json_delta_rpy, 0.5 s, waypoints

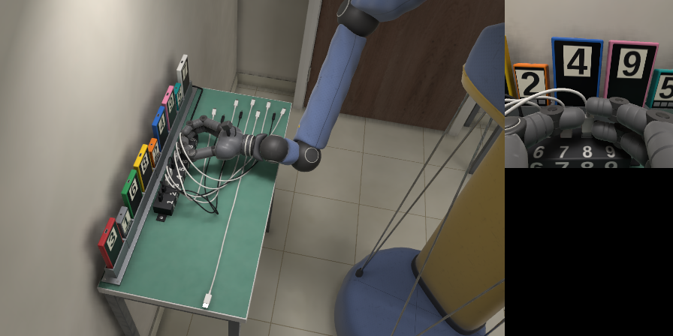R 668 -547 871, 77 -62 -13, -63 -78 -1, 3, tips 0 -16 159, 15 5 160, -15 14 161. Base. Camera 896 324 1889, -28 -54 -79, -91 41 4

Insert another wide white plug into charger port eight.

{"arm": {"position": {"x": 1.0, "y": -1.1, "z": -7.4}, "rotation": {"roll": -0.1, "pitch": -0.1, "yaw": 0.0}, "grip": 0.00, "thumb": {"thumb_x": 0.0, "thumb_y": 5.9, "thumb_z": -3.2}, "index": {"index_x": 0.0, "index_y": -4.2, "index_z": -2.5}, "middle": {"middle_x": 0.0, "middle_y": -5.5, "middle_z": -2.5}}, "base": {"forward": 0.1, "left": 0.1, "turn_left": 0.0}}
